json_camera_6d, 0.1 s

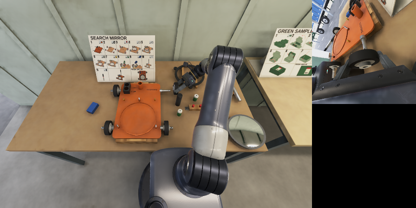R 127 -100 839, -77 57 29, -1 -46 89, 79. Base. Head 0 57. Camera 716, 0 -54 -84
{"arm": {"position": [0.127, -0.100, 0.839], "rotation": [-0.641, -0.680, -0.357, -0.008, -0.459, 0.888], "gripper": 0.079}, "base": [0.000, 0.000, 0.000], "head": [-0.001, 0.996]}

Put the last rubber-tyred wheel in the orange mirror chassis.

{"arm": {"position": [0.125, -0.097, 0.843], "rotation": [-0.644, -0.677, -0.355, -0.006, -0.460, 0.888], "gripper": 0.061}, "base": [0.000, 0.000, 0.000], "head": [-0.001, 0.995]}
